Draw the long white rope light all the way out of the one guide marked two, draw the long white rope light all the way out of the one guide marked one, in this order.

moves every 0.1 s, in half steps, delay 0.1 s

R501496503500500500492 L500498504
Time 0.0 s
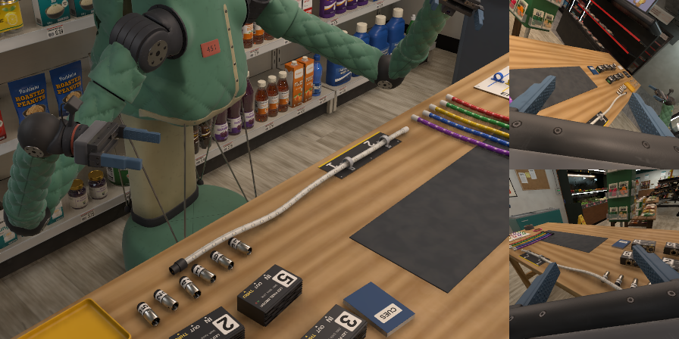C533 R448656509598507483484489402110e349748584 L621630623478516404408463515110e612721749

R517502510500496504500
R544510524497488512487
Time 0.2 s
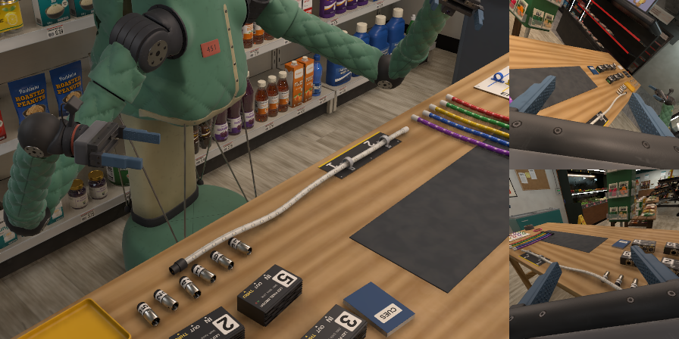C533 R449656509598507484485489402102e349748584 L621630623478516404408463514110e612721749

R570518534498482520500
R585524541499478522489
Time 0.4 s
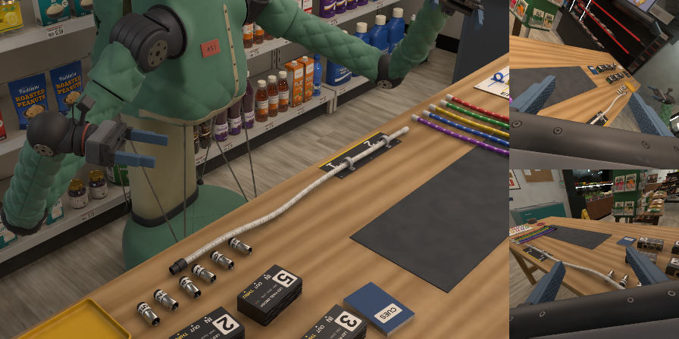C533 R455658512599513489490488401092e348746582 L621630624478516404408463514110e612721749

R596528547497476526500 L499496502
R593528547497476526490
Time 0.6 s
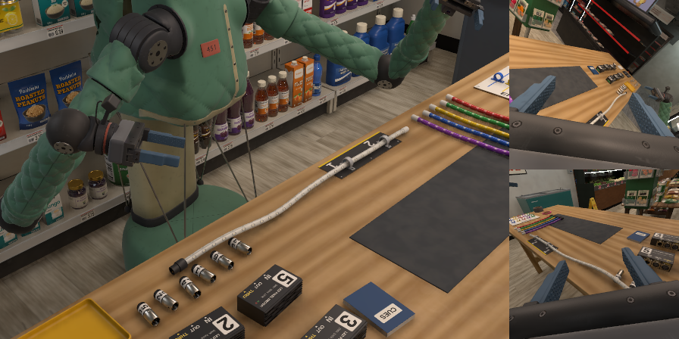C533 R465661516598521497500487401081e347741577 L621630623478516404408463514110e612721749

R593528547497476526500
R594530546498474527489
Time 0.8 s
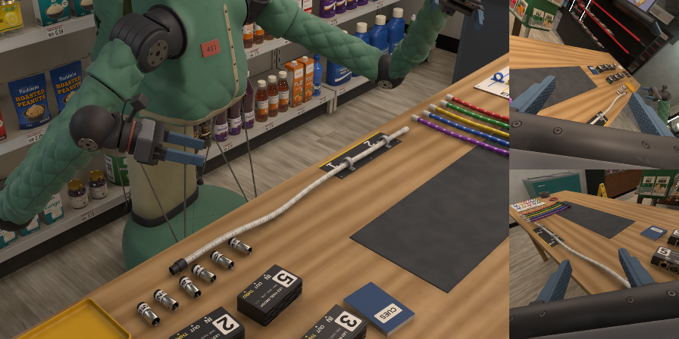C533 R475664521595531505510486401071e346734571 L621630623478516404408463514110e612721749

R594532546498474527500e500390421
R590530544497476526489
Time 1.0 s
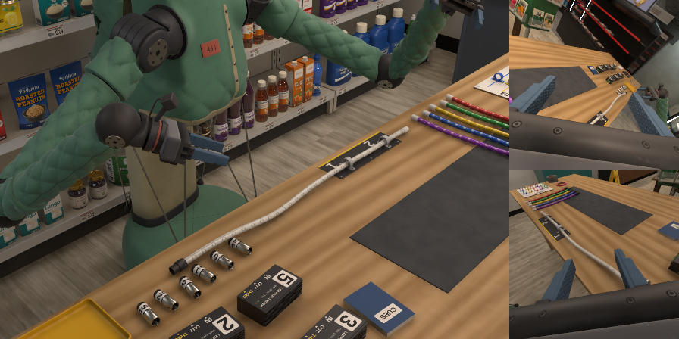C533 R485668525590540514521487403060e346725564 L621630623478516404408463514110e612721749

R582530541498478524500
R575526535497480521500
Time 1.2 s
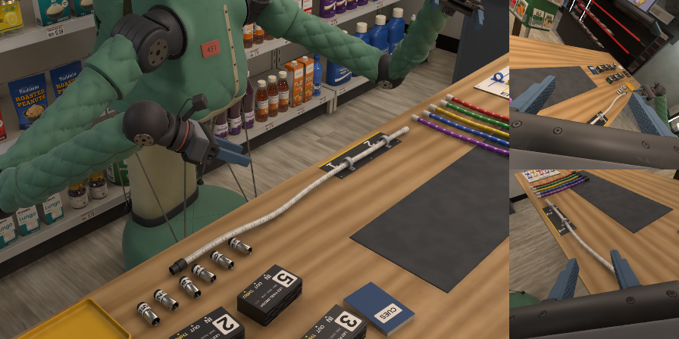C533 R495672530585549522531489406049e346712556 L621630623478516404408463514110e613721749

R565524531496482519500
R546516525499486513500
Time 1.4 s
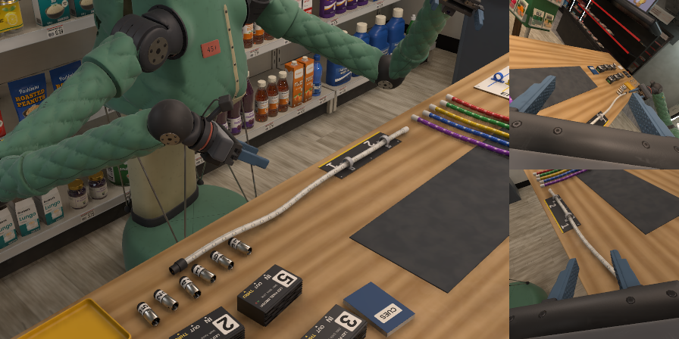C533 R503675533579555527539491408049e348699548 L621630623478516404408463514110e613721749

R526510515499492509500
R517508510499494506497e515436479
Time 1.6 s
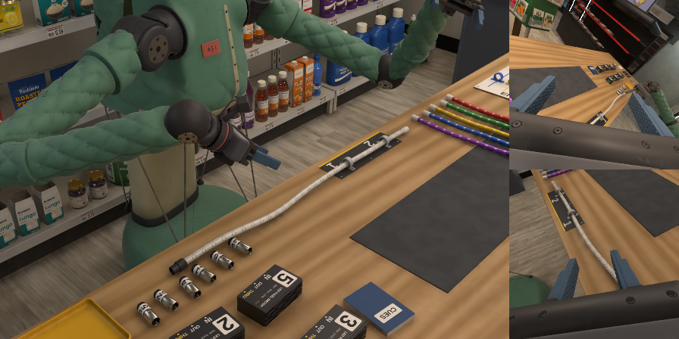C533 R508678535574560531544493410049e349682542 L621630623478516404408463514110e613721749

R517508510499494506500e519452479
R517508510499494506500e527488481
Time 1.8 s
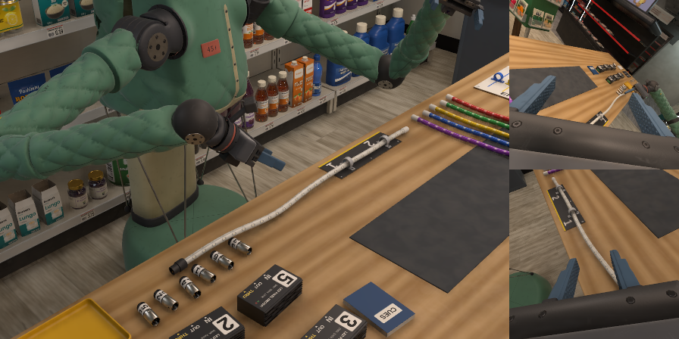C533 R510679536572562533546493411046e351677540 L621630623478516404408463514110e613721749

R517508510499496506500e538524483
R519506511500494504500
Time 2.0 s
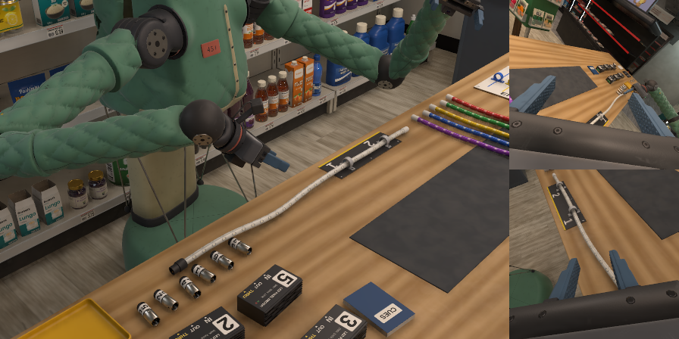C533 R512680537570563534548494412046e353677539 L621630623478516404408463514110e612721749

R520510514499494506500e557570482
R530516515498492511500e584596480
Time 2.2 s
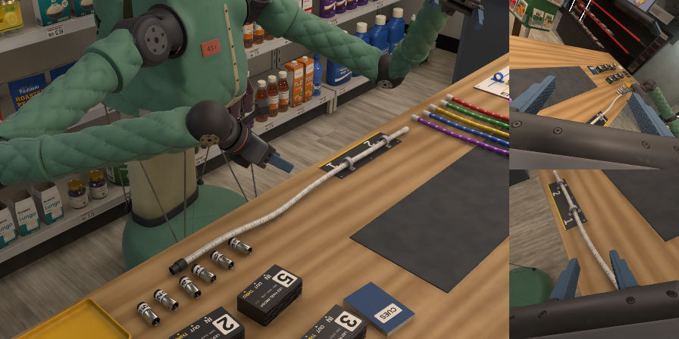C533 R514681538568564535549495413046e356679538 L621630623478516404408463514110e612721749

R542526520499488513500e604596477
R543530521499486513500
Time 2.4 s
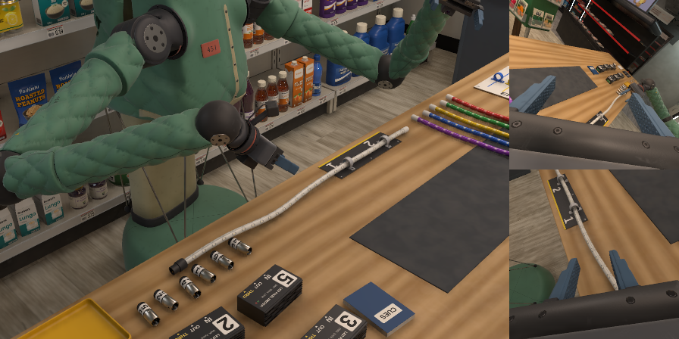C533 R518684539564567537552497415046e363688536 L621630623478516404408463514110e612721749

R530526515497488512500
R517518510 L497496505
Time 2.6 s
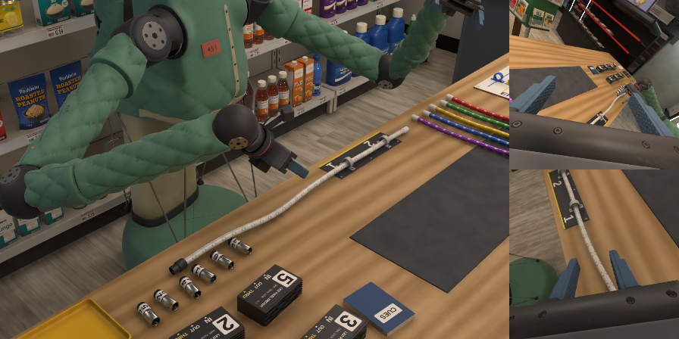C533 R522687541559570540557499418046e372695534 L622630623478516404408463514110e612721749

R506506506499498502500
hold
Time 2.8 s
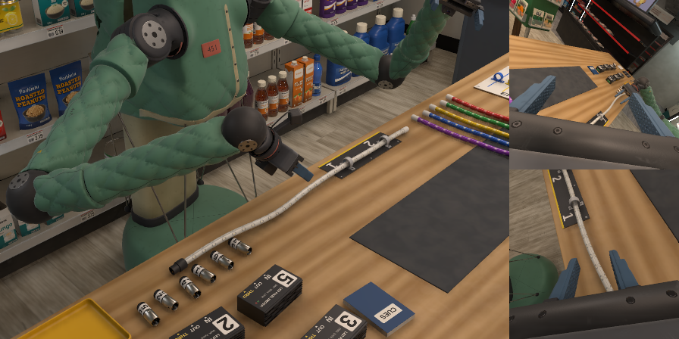C533 R524689542556572541558500419046e377698533 L621630623478516404408463514110e612721749

hold
hold
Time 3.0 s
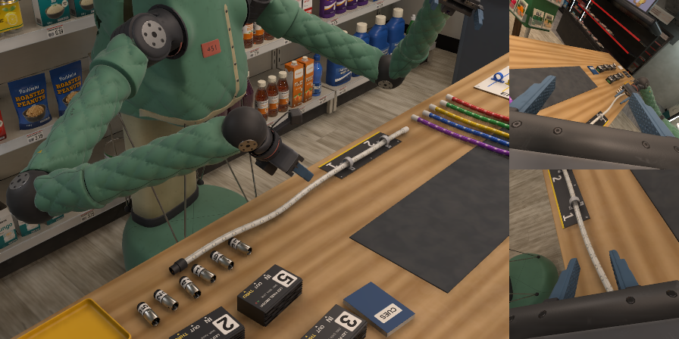C533 R524689542556572541559500419046e377698533 L621630623478516404408463514110e612721749

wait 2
R496494502
hold
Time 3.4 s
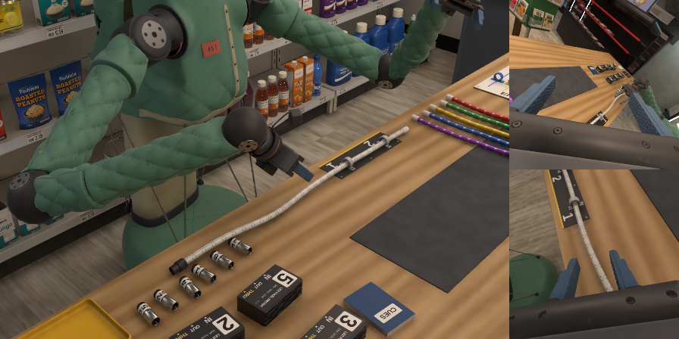C533 R524689542556572541559500419046e377698533 L621630623478516404408463514110e612721749

R496494502
R498496503
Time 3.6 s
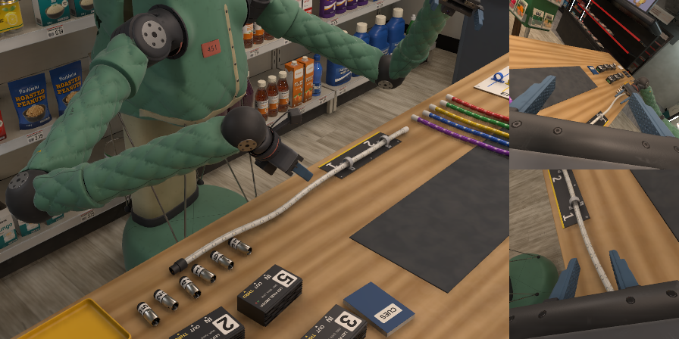C533 R523689542556572541558500419046e377697533 L621630623478516404408463515110e612721749

hold
R501500505500500500497
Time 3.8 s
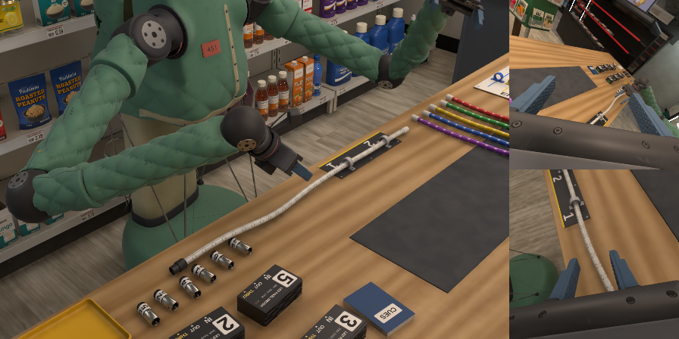C533 R523689542556572541558500419046e377697533 L621630623478516404408463514110e612721749

R507514511500498500500
R511530516500496500495
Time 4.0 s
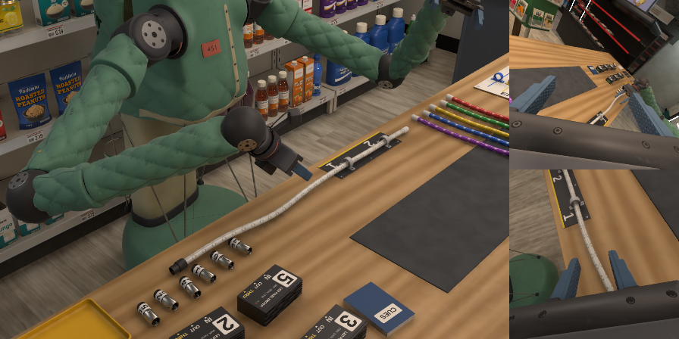C533 R524690542556572541559500419043e377698533 L621630623478516404408463514110e612721749

R515546518500496500500
R513552517499496502500
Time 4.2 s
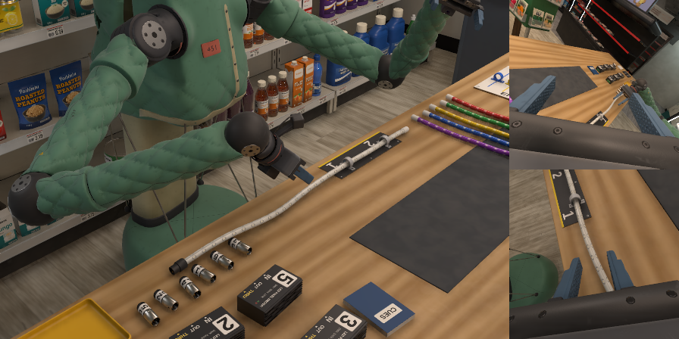C533 R526695544555572542560500420038e378701534 L621630623478516404408463514110e612721749

R509546512
R503530506
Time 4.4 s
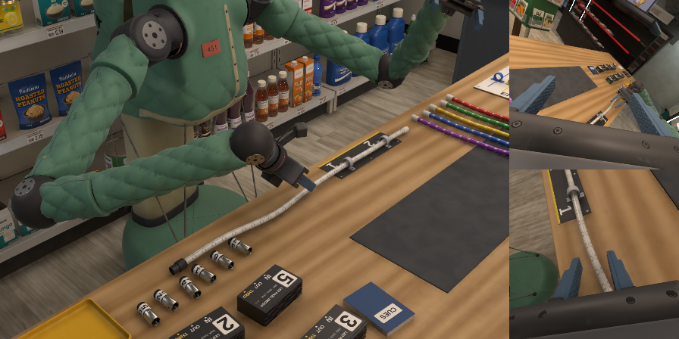C533 R527701545554572543561501421038e379703534 L621630623478516404408463514110e612721749

R501520503
R499512502
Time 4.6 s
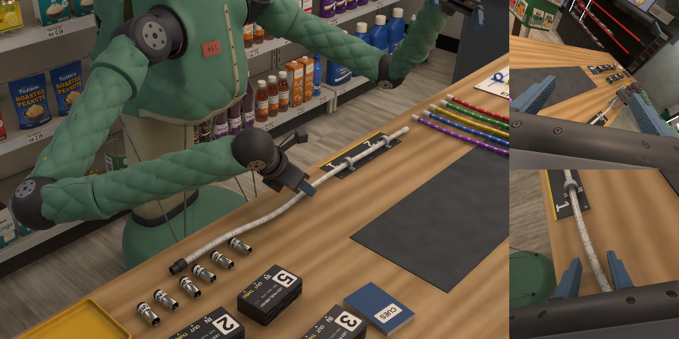C533 R527703545555572542561500421038e378704535 L621630623478516404408463514110e612721749

hold
hold
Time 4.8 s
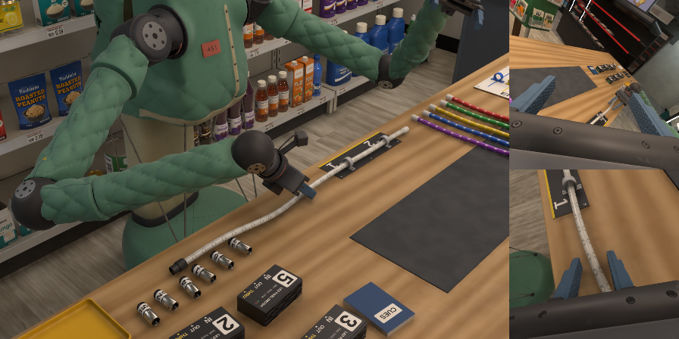C533 R527704545554572542561501421038e378704535 L621630623478516404408463514110e612721749

R499496502498500499462
hold
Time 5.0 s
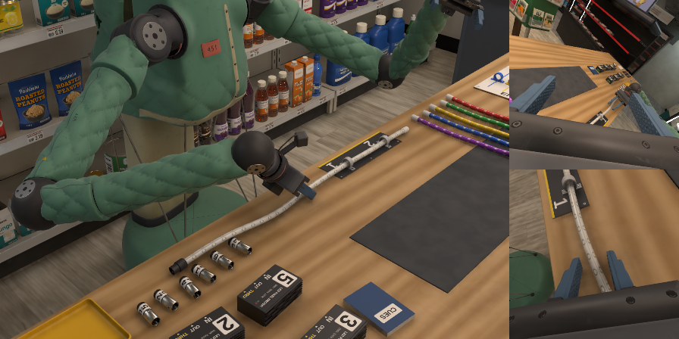C533 R527704545555572542561500421038e378704535 L621630623478516404408463514110e612721749

hold
hold
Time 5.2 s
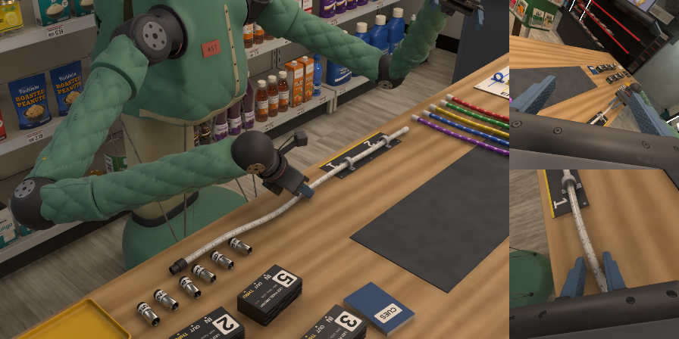C533 R527704545555572542561500421016e378704535 L621630623478516404408463514110e612721749

hold
hold
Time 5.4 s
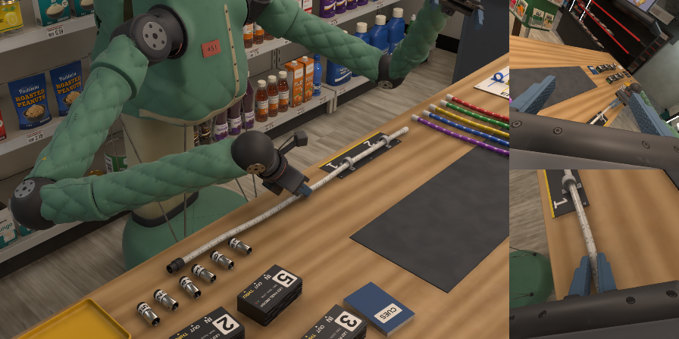C533 R527704545555572542561500421011e378704535 L621630623478516404408463514110e612721749

hold
hold
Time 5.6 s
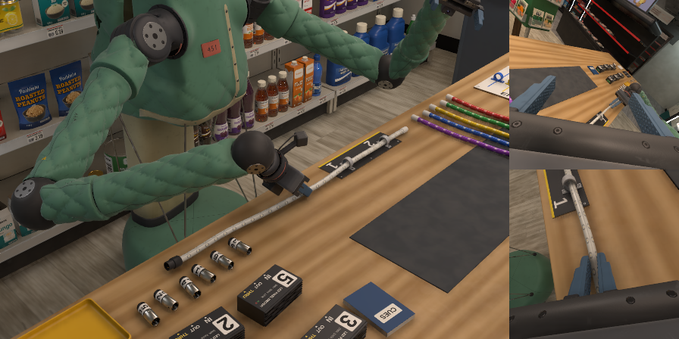C533 R527704545555572542561500421011e378704535 L621630623478516404408463514110e612721749

R500496504
hold
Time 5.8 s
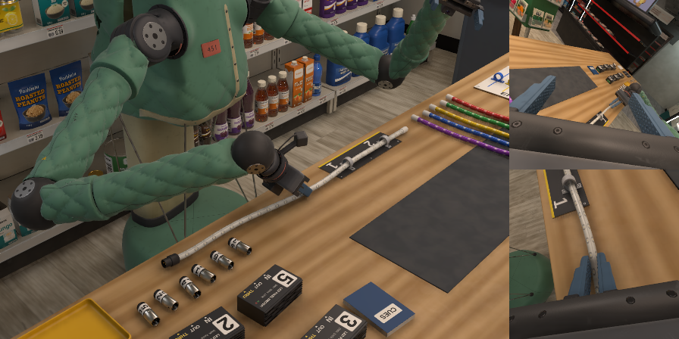C533 R527704545555572542561500421011e378704535 L621630623478516404408463514110e612721749

R501496503
hold
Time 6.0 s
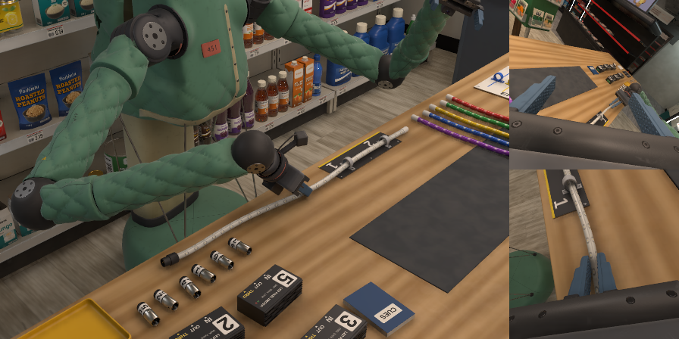C533 R527704545555572542561500421011e378704535 L621630623478516404408463514110e612721749

hold
hold
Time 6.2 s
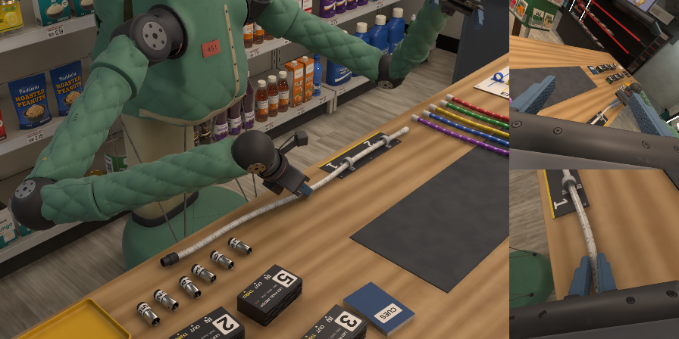C533 R527704545555572542561500421011e378704535 L621630623478516404408463514110e612721749

hold
hold
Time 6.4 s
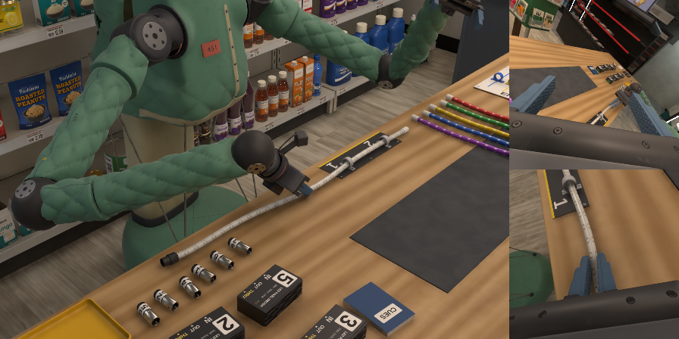C533 R527704545555572542561500421011e378704535 L621630623478516404408463514110e612721749

R494476499501502498500
R490454494
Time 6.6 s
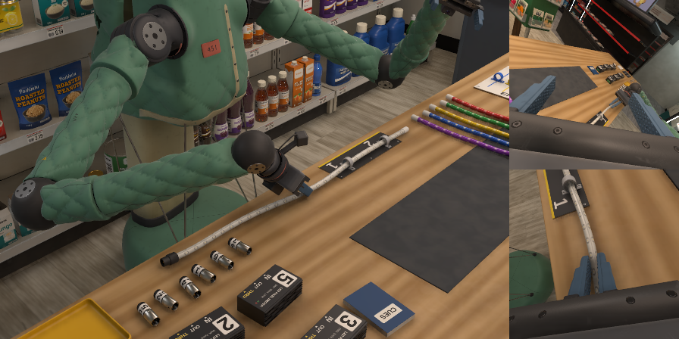C533 R527704545555572542561500421011e378704535 L621630623478516404408463514110e612721749

R483432490500504500500
R480418486502504501500
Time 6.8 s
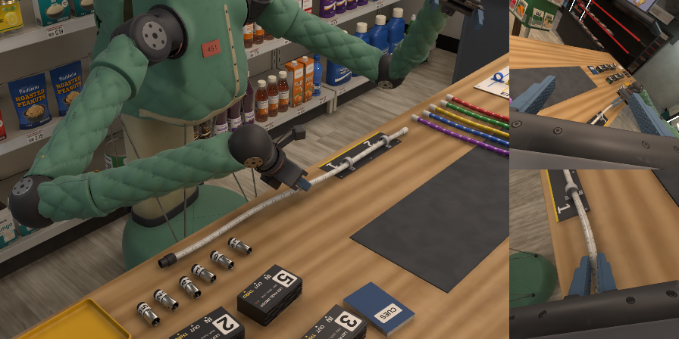C533 R526698544556572542560500420011e377702534 L621630623478516404408463514110e612721749

R476408481500504500500
R473406479500506500500
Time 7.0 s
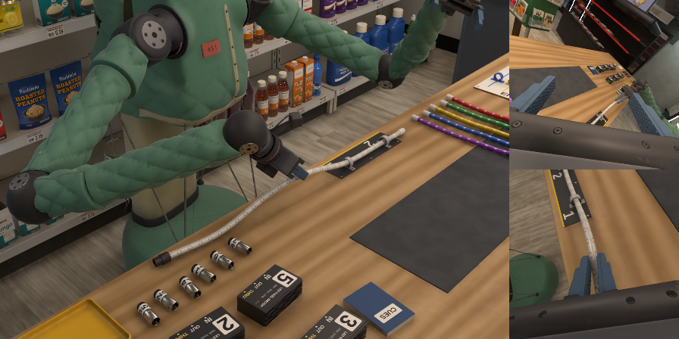C533 R524689542556572541559500419011e377698533 L621630623478516404408463514110e612721749

R469400475501506498500
R465400473501506498500
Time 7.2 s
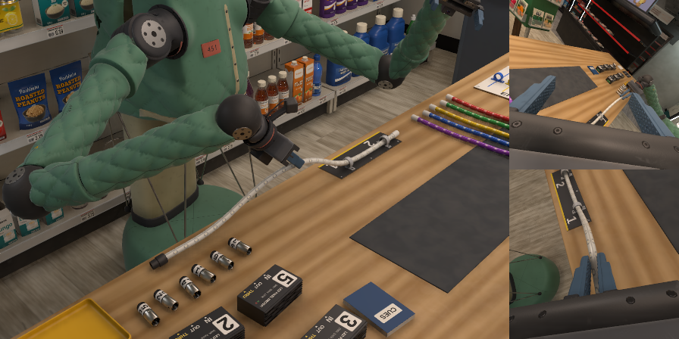C533 R520677539557572540557500418011e375692532 L621630623478516404408463514110e612721749

R463406469500508500500
R460410465500508500500
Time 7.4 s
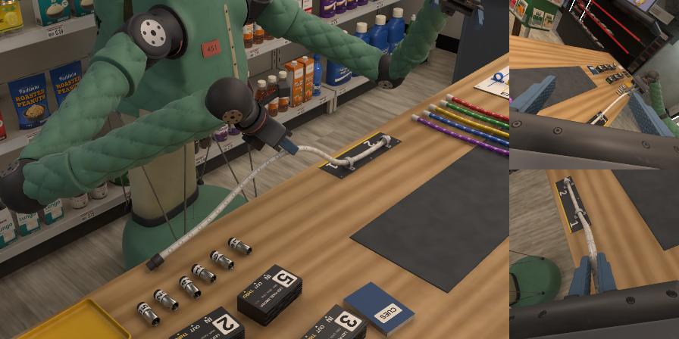C533 R517669536558572539555500416011e375690531 L621630623478516404408463514110e612721749

R457412463500506500500
R456412460500506500500
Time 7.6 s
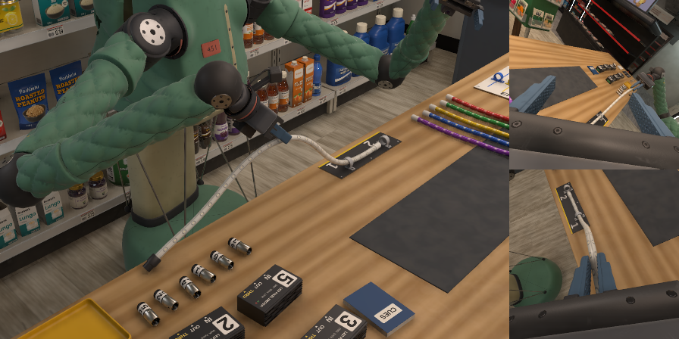C533 R512660532559572537553501415011e373685531 L621630623478516404408463514110e612721749

R457414459500506500500
R461414456500506500500
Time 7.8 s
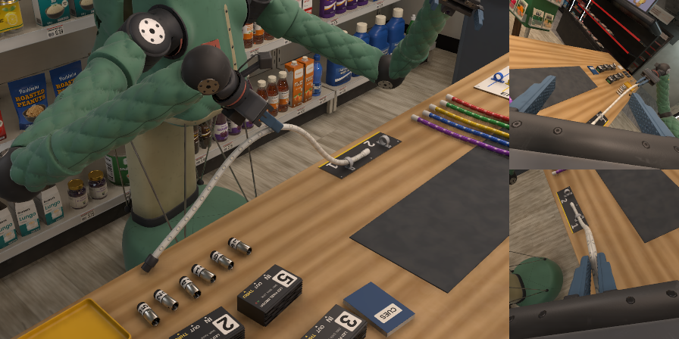C533 R508651528560572536551501414011e372682531 L621630623478516404408463514110e612721749

R471410458500508500500
R488410461499510497500
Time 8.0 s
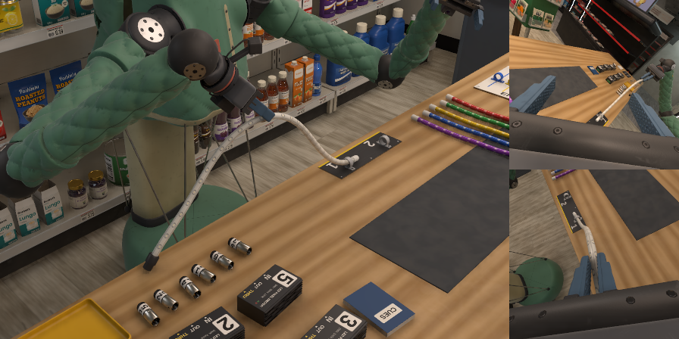C533 R503640521561572534548501412011e374677529 L621630623478516404408463514110e612721749

R503416467499512497500
R510426476501512498500
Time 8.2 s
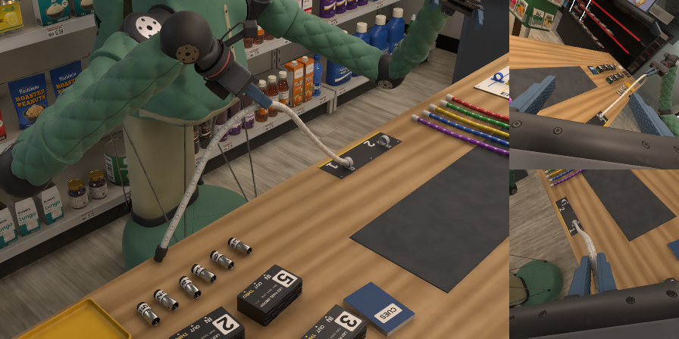C533 R503631517563571531544500410011e379676527 L621630623478516404408463514110e612721749

R514442485501510498500 L500496504
R512458491499506497500
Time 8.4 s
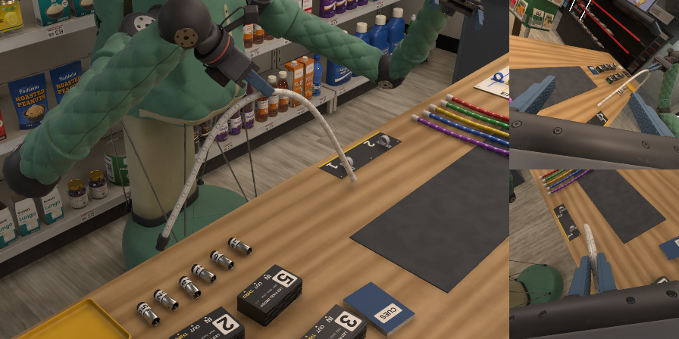C533 R505625515564571530541501409011e385675525 L621630623478516404408463515110e612721749

R506478497
R502492501500502500500
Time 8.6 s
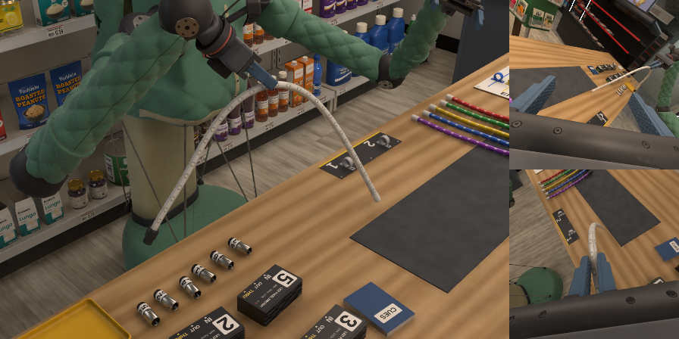C533 R505623514565570528540500408011e386674525 L621630623478516404408463514110e612721749

hold
hold
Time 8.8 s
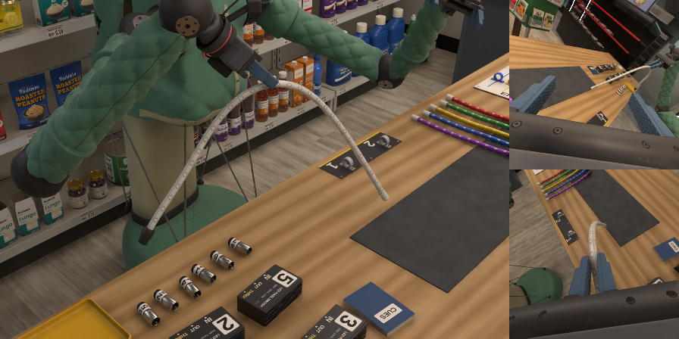C533 R506623514565571528539501408011e387674525 L621630623478516404408463514110e612721749

hold
hold
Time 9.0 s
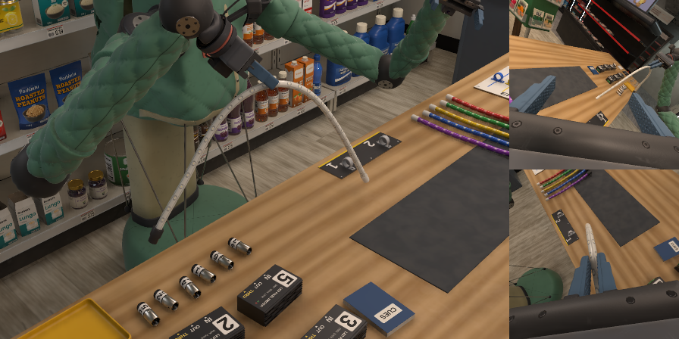C533 R506623514565571528539501408011e387674525 L621630623478516404408463514110e612721749

hold
hold
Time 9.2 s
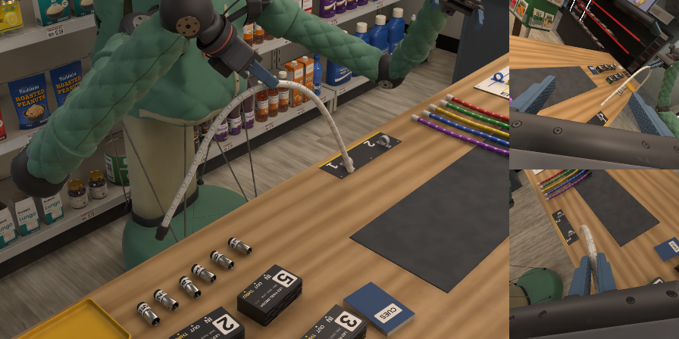C533 R506623514565571528539501408011e387674525 L621630623478516404408463514110e612721749

hold
hold
